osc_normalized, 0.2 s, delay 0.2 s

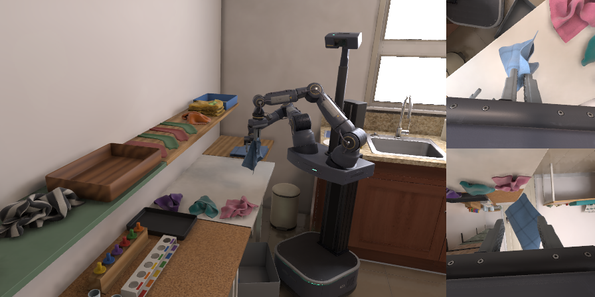R 315 -373 945, 55 73 -41, -80 60 1, 51. L 412 -196 1092, 0 0 -100, 100 6 0, 9. Base. Camera 1540 1276 1670, -49 -81 -33, -86 52 1

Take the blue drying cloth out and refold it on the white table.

[0.012, 0.040, 0.008, -0.016, 0.001, 0.016, 0.08, 0.015, -0.011, -0.005, 0.003, 0.002, -0.216, 0.91, 0.000, 0.000, 0.000]
